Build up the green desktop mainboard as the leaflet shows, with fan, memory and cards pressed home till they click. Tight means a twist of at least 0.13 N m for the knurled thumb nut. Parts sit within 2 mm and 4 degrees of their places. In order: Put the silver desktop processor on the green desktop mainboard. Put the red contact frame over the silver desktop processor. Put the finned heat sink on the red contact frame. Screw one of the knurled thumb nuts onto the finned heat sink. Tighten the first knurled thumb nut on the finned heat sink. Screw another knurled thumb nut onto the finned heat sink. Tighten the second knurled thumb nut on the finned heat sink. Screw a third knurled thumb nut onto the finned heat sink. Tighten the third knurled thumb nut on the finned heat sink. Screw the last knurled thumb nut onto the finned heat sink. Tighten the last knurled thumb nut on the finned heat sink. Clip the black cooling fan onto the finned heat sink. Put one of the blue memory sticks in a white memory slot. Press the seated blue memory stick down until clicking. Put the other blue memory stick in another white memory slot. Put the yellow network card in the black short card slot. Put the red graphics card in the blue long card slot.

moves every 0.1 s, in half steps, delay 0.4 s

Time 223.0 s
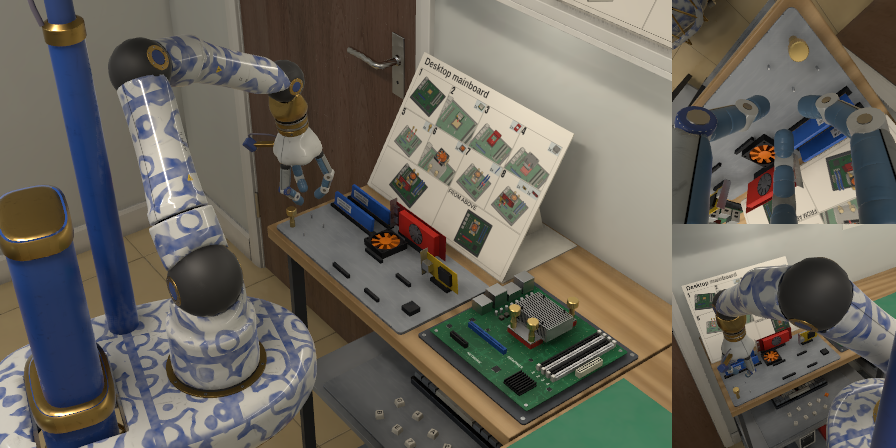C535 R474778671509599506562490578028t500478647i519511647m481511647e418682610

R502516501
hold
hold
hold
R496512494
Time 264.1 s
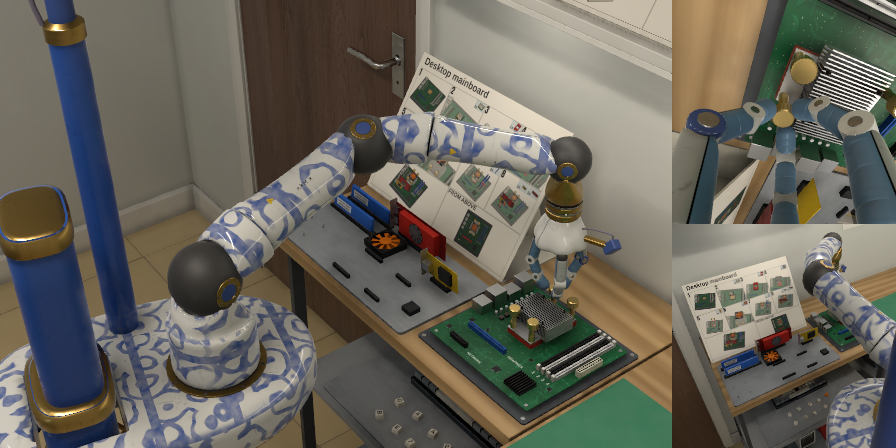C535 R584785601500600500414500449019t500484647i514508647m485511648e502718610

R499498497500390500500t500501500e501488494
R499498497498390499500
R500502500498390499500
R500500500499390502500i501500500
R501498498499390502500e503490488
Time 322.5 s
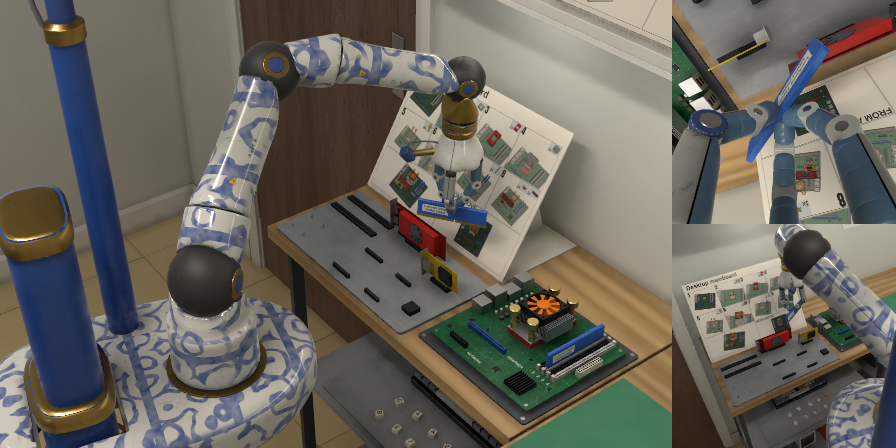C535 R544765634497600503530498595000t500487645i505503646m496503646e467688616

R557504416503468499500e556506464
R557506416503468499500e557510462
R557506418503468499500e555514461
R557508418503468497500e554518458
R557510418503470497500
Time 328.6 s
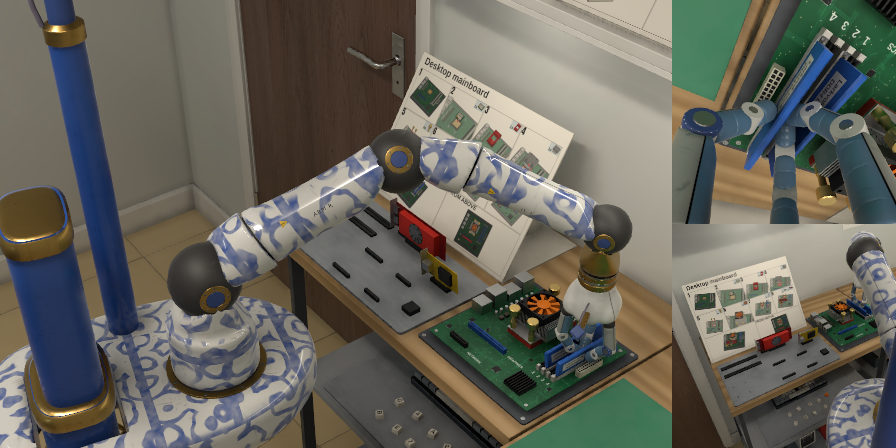C535 R590793568497600506444494583006t500484645i507505645m493505646e515709580

R476462520486522472500t500503501i500500501
R471472524487522470500t500504500i498498500
R470482528490522469500i498499500
R471486531492520468500
R469490530494520469500e426476552
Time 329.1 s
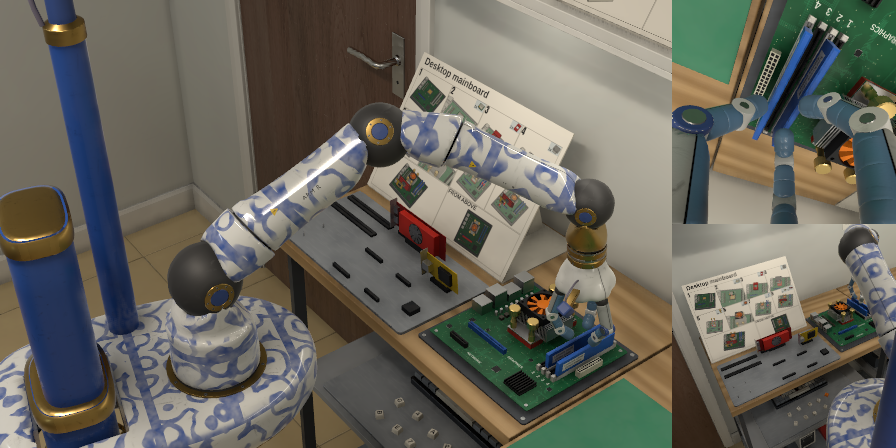C535 R589783570509600500453504588029t500476646i520512646m482511646e507699588

R470492528495520467500
R469494530497520468500
R469494530501520468500
R469496530506520468500
R468498532508520468500
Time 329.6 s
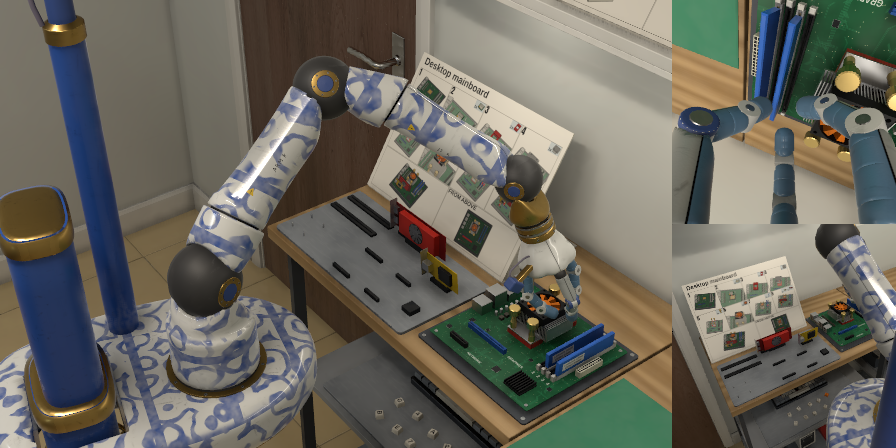C535 R582778577537592489475522594024t500480646i517510647m483511647e486687602

R466498533512520473500
R462498536517520477500
R461498537524522485500
R462498540528522491500
R462498540529522493500
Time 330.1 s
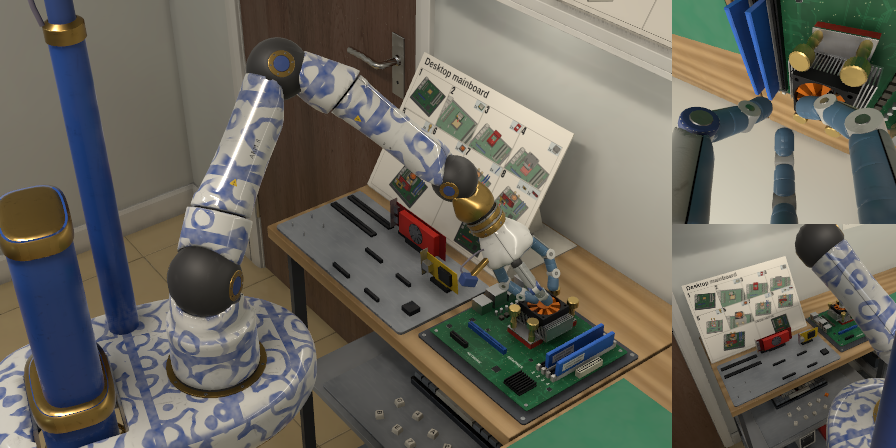C535 R574776585560578482500522598024t500480646i517510647m483510647e469683610

R461498537529522498500
R465498539531520505500e458512521
R468498536529518513500e463520525
R472498533527518519500e473522525
R473498532525518522500e485518519
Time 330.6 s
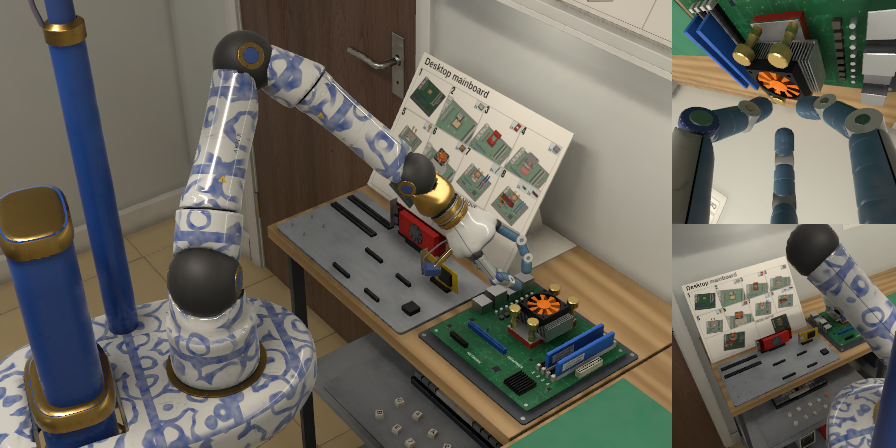C535 R564775596568572486522498597024t500480646i517510647m483510647e456681613

R474498530522518525500e495514515
R474498528518518528500e504512511
R476500529517518530500
R476500529515518531500
R476500529512520532500
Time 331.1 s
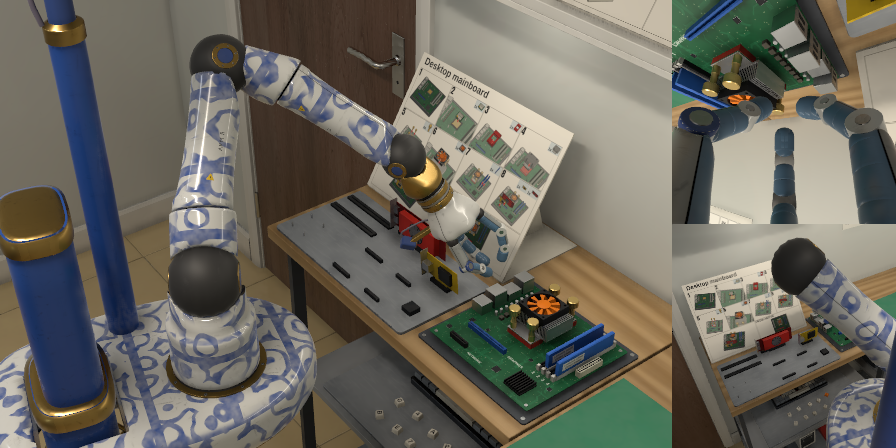C535 R555774606556582495542477588024t500480646i517510647m483510647e447685618

R475500531509520533500
R475500532508520532500
R472502533507520534500
R468504536504520530500e526520511
R469506534501520527500
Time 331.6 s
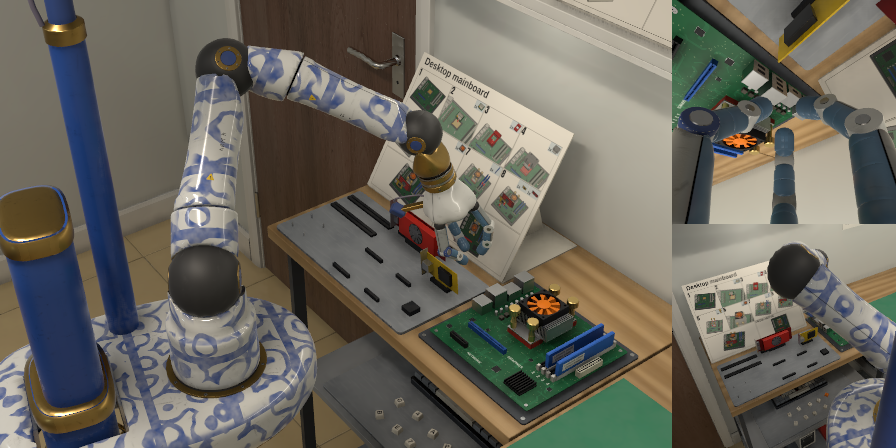C535 R547774614532595500563479575024t500480646i517510647m483510647e450688621

R478514525500516520500
R488518512501508512500
R496514505
hold
R501500498500500500500
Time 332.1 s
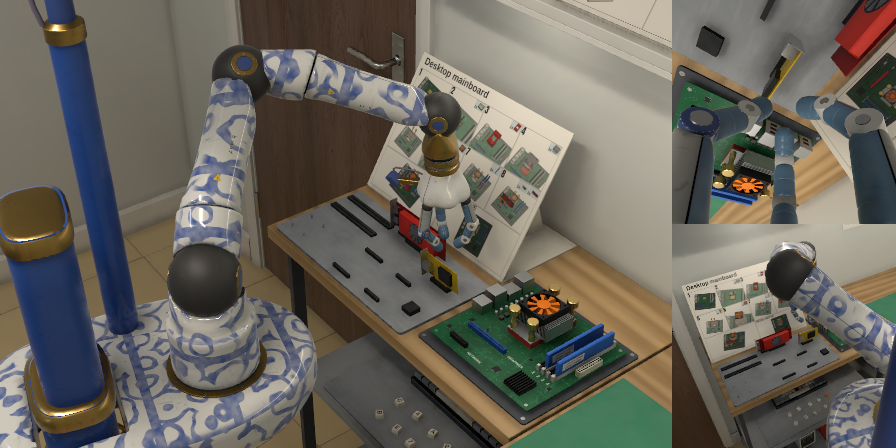C535 R537775624505600500580496560024t500480646i517510647m483510647e455693623

hold
R501502498
R500512496505500494500
R497526492508500488500
R496530494506500492500
R498530499
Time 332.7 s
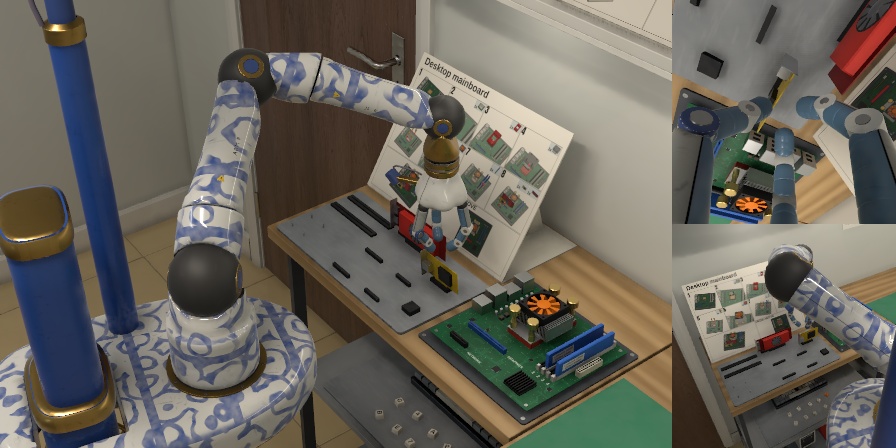C535 R536778626500600500582500557024t500480646i517510647m483510647e457694624

R500526500501500498500e500514509
R499518497
R498508499
hold
hold
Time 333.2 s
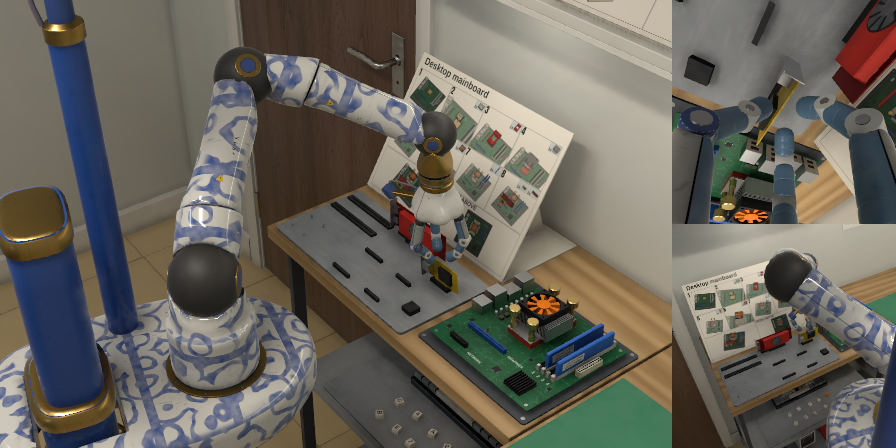C535 R536784625505600504582493557024t500480646i517510647m483510647e456694624

hold
Rt500504500i495497500m505497500
hold
Rt500504501i495497500m505497500
Rt500504500i495497499m505497499
Rt500505500i495497500m505497500
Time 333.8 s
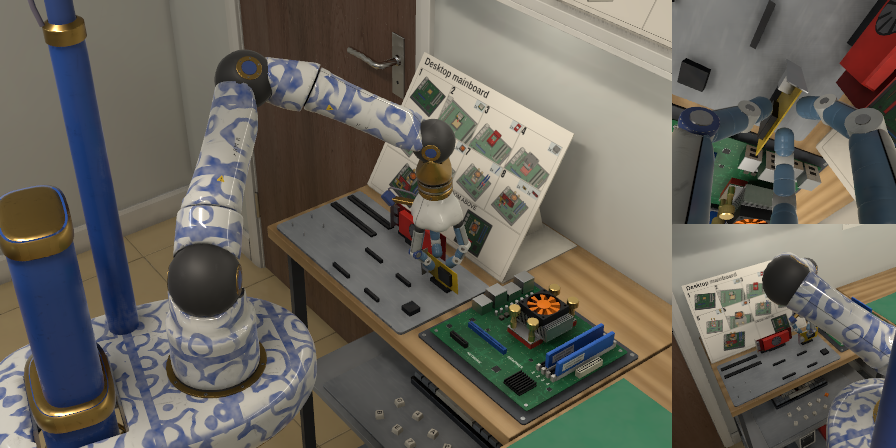C535 R536787625506600504582493557024t500480646i517510647m483510647e456695625

Rt500506500i495497500m505497500
Rt500505500i496497500m504497500
Rt500505500i495497500m505497500
Rt500506497i492495495m508495495
Rt500517489i478487483m521487483
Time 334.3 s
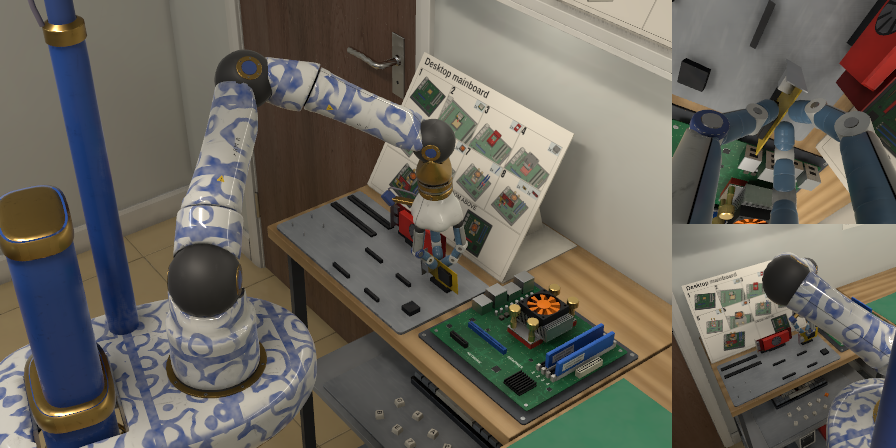C535 R536787625506600505582492557009t500487647i510506647m490506647e456695625

Rt500527480i468481469m532481469
Rt500529478i466480465m533480465
Ri467480466m533480466
hold
Rm533480467
